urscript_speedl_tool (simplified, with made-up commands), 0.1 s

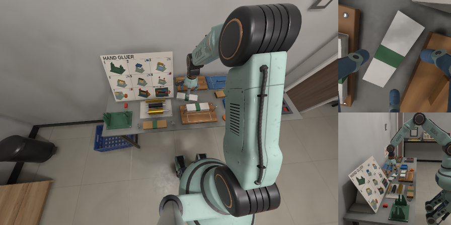R 131 640 475, 1 100 0, 18 0 98, 83, tips 0 -49 147, 43 25 147, -43 24 147. Base. Camera 704, 0 90 44, 100 0 0

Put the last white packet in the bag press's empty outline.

speedl(in_tool([0.005, -0.002, 0.106, 0.00, 0.00, 0.00]), a=5)
rq_move(106)
set_thumb([0.000, 0.000, 0.000])
set_index([0.000, 0.000, 0.000])
set_middle([0.000, 0.000, 0.000])
set_base([0.000, 0.000, 0.00])
